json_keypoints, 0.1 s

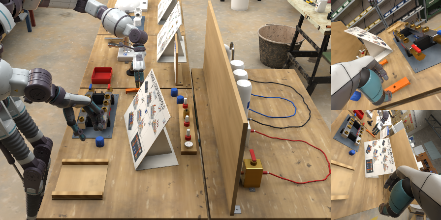R 488 -589 335, 37 -30 -88, 58 82 -4, 52, tips 21 22 153, 30 94 155, 6 94 155. L 621 216 64, 1 0 -100, -15 99 0, 36, tips 22 -30 153, 30 -86 155, 6 -87 154. Base. Camera 732 -1712 1185, 2 83 -56, 100 -2 1
{"right": {"points": [443.5, -552.5, 440.4, 467.7, -618.1, 336.5, 509.1, -559.5, 333.9], "thumb": [21.1, 21.9, 153.3], "index": [29.7, 94.2, 154.8], "middle": [5.9, 93.9, 154.5]}, "left": {"points": [619.4, 216.4, 183.8, 616.8, 244.1, 63.8, 625.1, 188.7, 63.9], "thumb": [21.6, -30.1, 152.9], "index": [29.7, -86.4, 154.6], "middle": [5.9, -86.7, 154.4]}, "base": [0.0, 0.0, 0.000]}

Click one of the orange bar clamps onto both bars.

{"right": {"points": [443.4, -552.6, 440.1, 467.5, -618.3, 336.2, 509.0, -559.6, 333.6], "index": [29.6, 94.3, 154.2], "middle": [5.9, 93.7, 154.3]}, "left": {"points": [618.6, 218.3, 181.8, 615.5, 246.9, 61.8, 624.0, 189.8, 61.9], "thumb": [21.7, -29.0, 153.3], "index": [29.7, -87.7, 154.9], "middle": [5.8, -86.7, 154.5]}}
